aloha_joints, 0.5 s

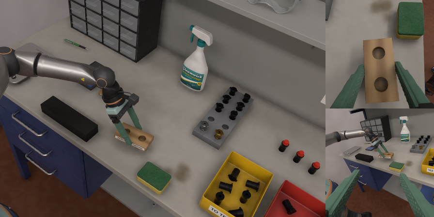R joints 38 33 -5 111 -72 87 -15, 406 -107 278, 4 96 -28, 94 -13 -31, 80. L joints 34 82 -39 102 -87 60 -22, 460 393 60, 40 -29 -87, -58 -81 0, 59. Torso joints 333. Camera 342 -280 917, 20 66 -72, 98 -18 11
[0.601, 1.437, -0.679, 1.784, -1.510, 1.043, -0.377, 0.74, 0.671, 0.571, -0.081, 1.939, -1.249, 1.522, -0.254, 1.00, 0.333]

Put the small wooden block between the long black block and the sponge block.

[0.454, 1.619, -0.760, 1.967, -1.381, 0.822, -0.534, 0.62, 0.671, 0.572, -0.081, 1.940, -1.250, 1.522, -0.253, 1.00, 0.333]
